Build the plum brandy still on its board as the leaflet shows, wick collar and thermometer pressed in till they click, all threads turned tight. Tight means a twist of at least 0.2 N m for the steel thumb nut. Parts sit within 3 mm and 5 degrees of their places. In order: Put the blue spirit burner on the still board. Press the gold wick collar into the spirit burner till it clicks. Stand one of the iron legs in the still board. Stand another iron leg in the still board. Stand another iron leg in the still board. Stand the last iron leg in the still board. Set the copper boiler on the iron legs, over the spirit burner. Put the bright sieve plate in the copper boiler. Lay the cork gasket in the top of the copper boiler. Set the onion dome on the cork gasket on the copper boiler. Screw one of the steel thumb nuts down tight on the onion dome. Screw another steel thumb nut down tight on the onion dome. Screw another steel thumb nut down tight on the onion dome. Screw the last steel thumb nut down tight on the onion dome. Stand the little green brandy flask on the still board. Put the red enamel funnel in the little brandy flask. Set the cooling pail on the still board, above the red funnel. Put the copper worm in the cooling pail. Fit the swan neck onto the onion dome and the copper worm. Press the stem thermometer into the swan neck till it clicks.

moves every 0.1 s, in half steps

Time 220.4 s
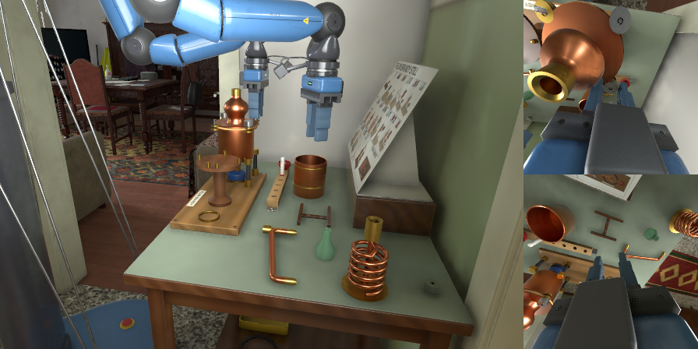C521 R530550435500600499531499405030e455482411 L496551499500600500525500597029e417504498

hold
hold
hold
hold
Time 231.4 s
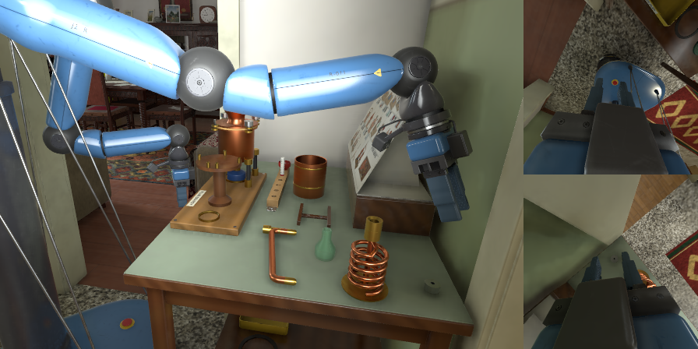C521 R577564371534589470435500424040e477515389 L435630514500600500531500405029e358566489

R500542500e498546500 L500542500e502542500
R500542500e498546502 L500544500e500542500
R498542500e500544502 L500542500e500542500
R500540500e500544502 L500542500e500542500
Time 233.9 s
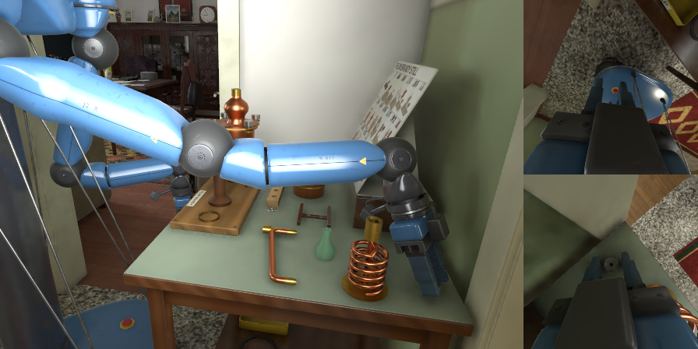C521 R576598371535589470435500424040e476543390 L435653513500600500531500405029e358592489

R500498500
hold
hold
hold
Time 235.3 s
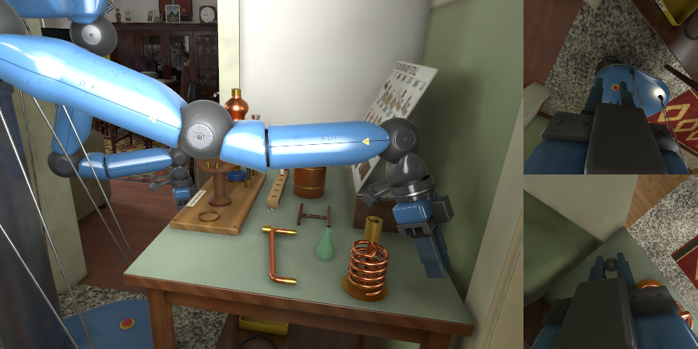C521 R576589371535589470435500424024e476534390 L435644513500600500531500405029e358583489

R500448500e500460500 L500448500e500460500
R498454500e500460500 L500454500e500460500
R498460500e500460500 L500460500e502460500
R500462500e500460500 L500462500e502460500
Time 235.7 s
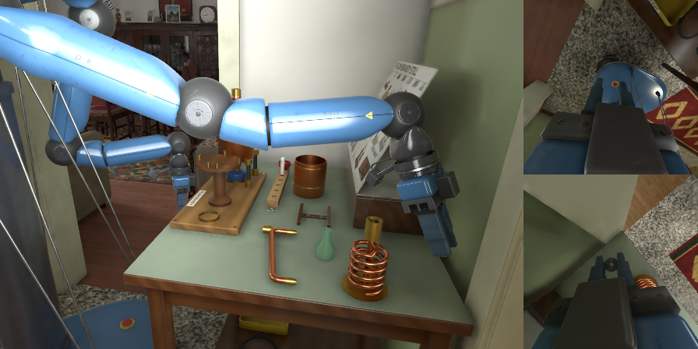C521 R576578371535589470435500424024e476525390 L435634513500600500531500405029e358574489

R500460500e500460500 L500460500e500460500
R500458500e500460500 L500458500e500460500
R498460502e500460500 L500460500e500460500
R498458502e500460500 L498460500e500460500
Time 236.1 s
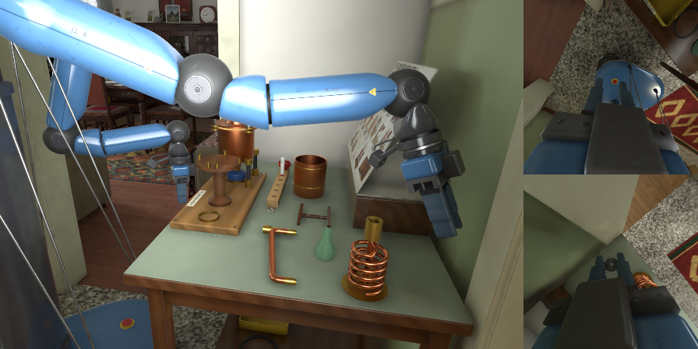C521 R576570371535589470435500424024e476516390 L435625513500600500531500405029e358565489

R500460500e500460500 L500460500e500460500
R500458500e500460500 L500458500e500460500
R500458500e500460500 L500460500e500460500
R500460500e500460500 L498462500e500460500
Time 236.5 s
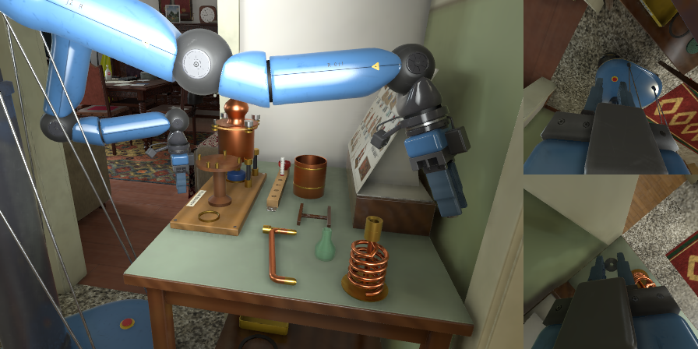C521 R576560371535589470435500424024e476507390 L435616513500600500531500405029e358556489

R500462500e500460500 L498462500e500460500
R498460500e500460500 L500460500e502460500
R498456500e500460500 L500458500e502460500
R500458500e500458500 L500458500e502460500
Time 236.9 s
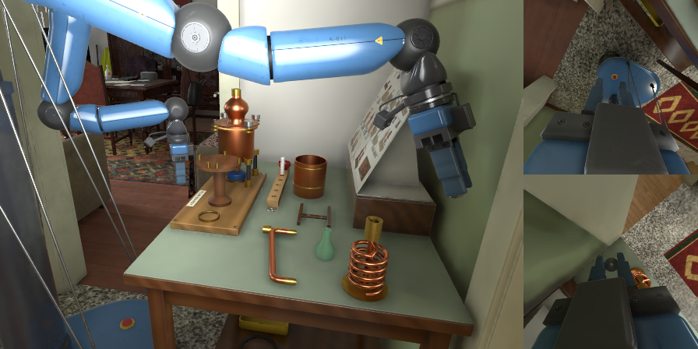C521 R576552371535589470435500424024e476499390 L435607513500600500531500405029e358547489

R500460500e500458500 L500460500e500460500
R500458500e500460500 L500458500e500460500
R500458500e500460500 L500460500e500460500
R500462500e500460500 L500462500e500460500
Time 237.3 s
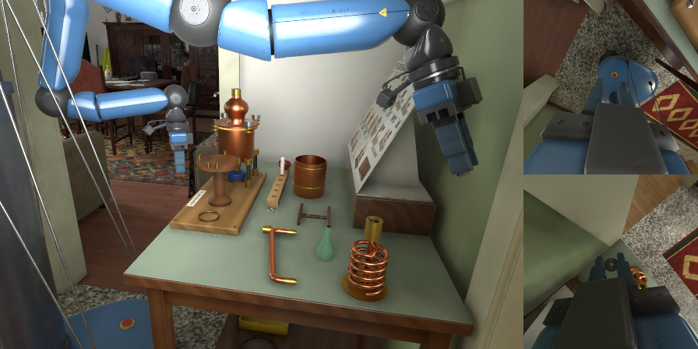C521 R576543371535589470435500424024e476489390 L435598513500600500531500405029e358539489

R498460500e500460500 L500460500e500460500
R498456500e500460500 L500458500e500460500
R500456500e500460500 L498458500e500460500
R500462500e500460500 L498462500e500460500
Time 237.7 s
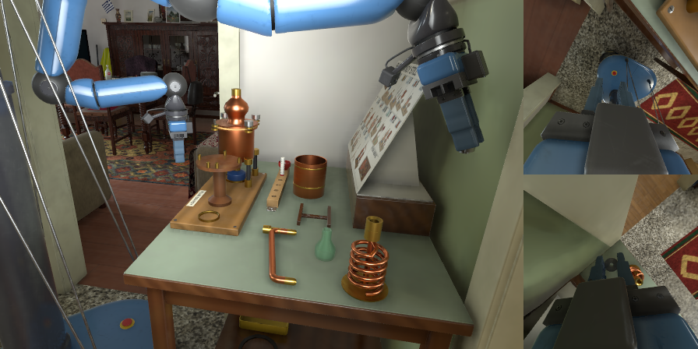C521 R576534371535589470435500424024e476481390 L435589513500600500531500405029e358530489

R500460500e500460500 L500460500e502460500
R500460500e500460500 L500460500e502460500
R500460500e500460500 L500460500e500460500
R498460500e500460500 L498460500e500460500
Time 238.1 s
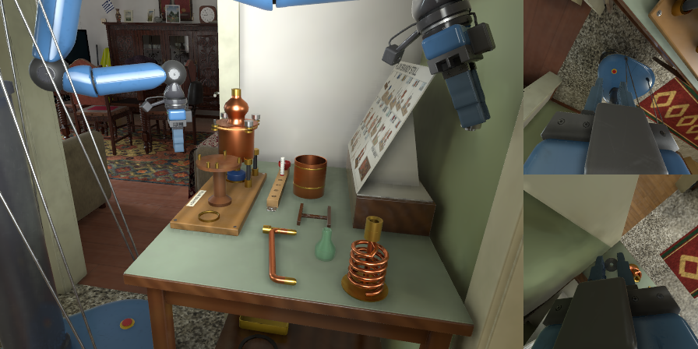C521 R576525371535589470435500424024e476472390 L435580513500600500531500405029e358521489

R498458502e500460500 L500460500e500460500
R500458502e500460500 L500460502e502460500
R500458500e500460500 L500460502e502460500
R500462500e500460500 L500462500e500460500
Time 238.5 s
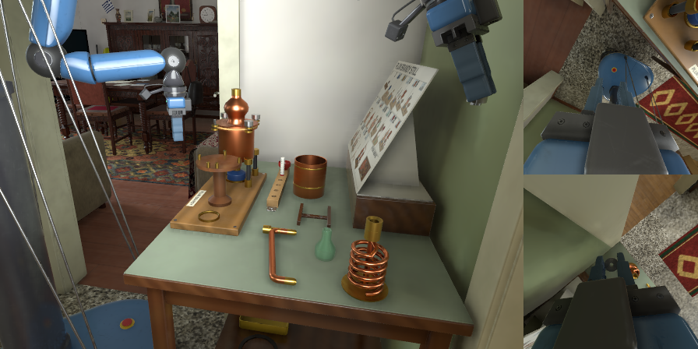C521 R576516371535589470435500424024e476463390 L435572514500600500531500405029e358512489

R500470500e500460500 L500468500e500460502
R500476500e500464500 L498476500e500466500
R500482500e500478500 L498484500e500478500
R500490500e500492500 L500492500e500490500
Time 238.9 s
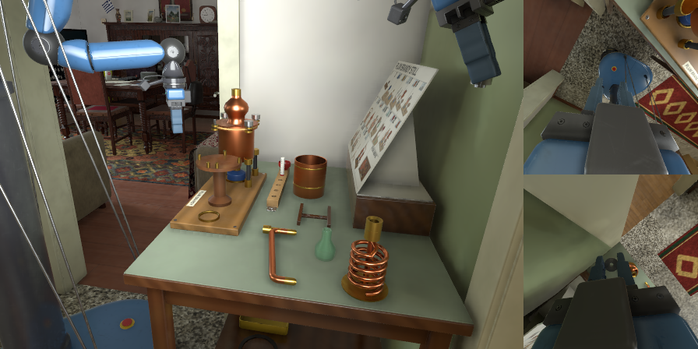C521 R576511371535589470435500424024e476456390 L435566514500600500531500405029e358505489

L500496500
hold
hold
hold
R483500520500490500500
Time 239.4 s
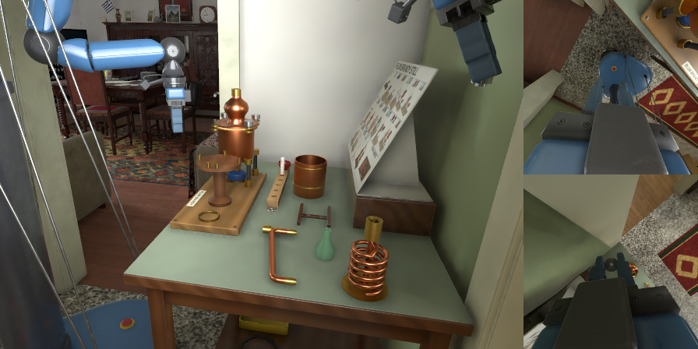C521 R576511371535589470435500424024e476455390 L435566514500600500531500405029e358505489

R464504541500476500500
R445512557500466500500
R435512567500460500500
R428512576500456500500
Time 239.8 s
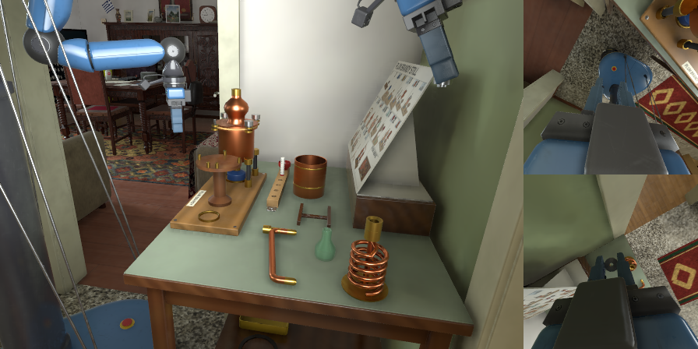C521 R566513383541589479454500411024e463476393 L435566514500600500531500405029e358505489

R425512582500454500500
R423514584500452502500
R423516584500450502500
R423516584500450500500
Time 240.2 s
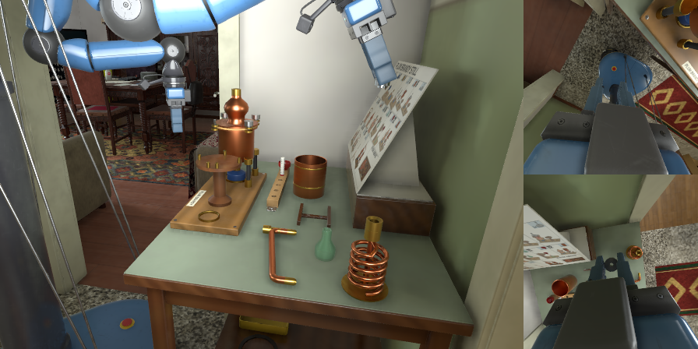C521 R549515401546589494489500401024e448491396 L435566514500600500531500405029e358505489

R423516582500452500500
R423516584500452502500
R421516585500450502500
R421516585502450500500
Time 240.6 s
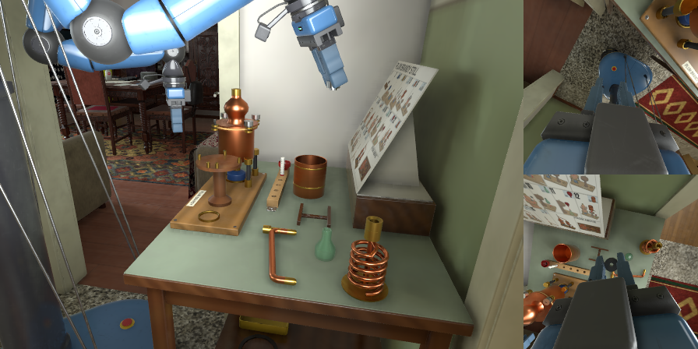C521 R533519419545589511525499403024e435499399 L435566514500600500531500405029e358505489

R421516583502452500500
R421518583500452502500
R421518581500450502500
R419518581500450500500
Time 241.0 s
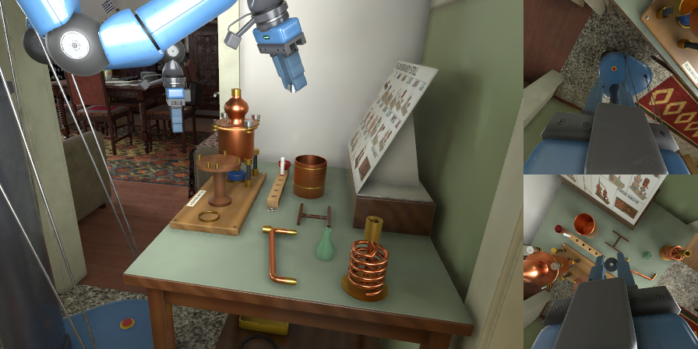C521 R515522437538589526558499419024e424504400 L435566514500600500531500405029e358505489

R419518581500452500500
R419520581502452500500
R419522581502452502500
R420524579500452502500
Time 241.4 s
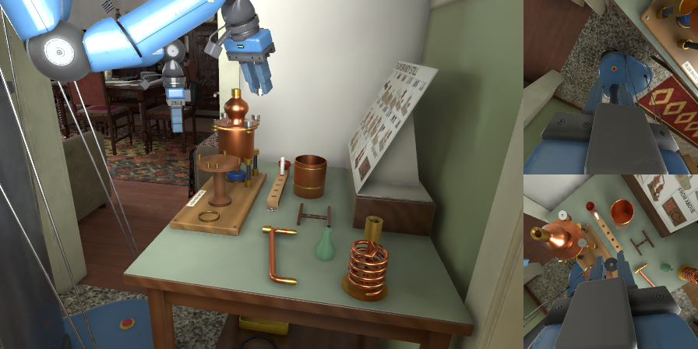C521 R497527455526589538584500445024e416506401 L435566514500600500531500405029e358505489

R420526577500452500500
R420528577502452500500
R420530575500452500500
R427534568500454500500
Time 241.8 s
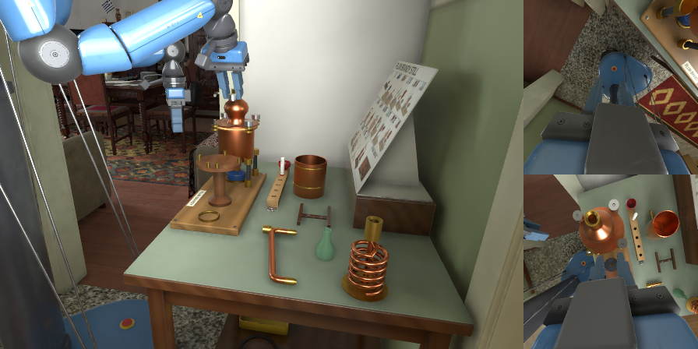C521 R480533472511589545598499479024e411507403 L435566514500600500531500405029e358505489

R434540561500458502500
R453540544502466502500
R474536524502476500500
R488522510500486500500
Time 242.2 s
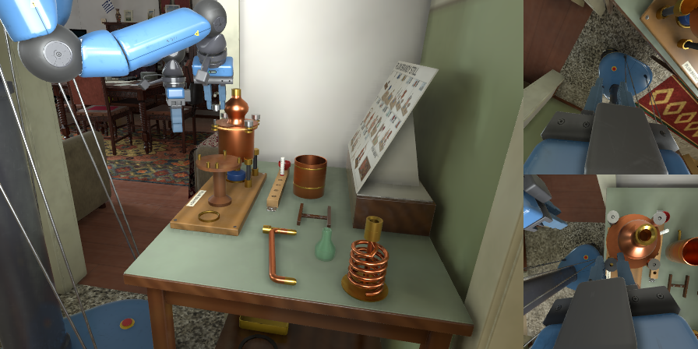C521 R469542482498589546600500505024e410507405 L435566514500600500531500405029e358505489

hold
R500500498500500500500
hold
hold
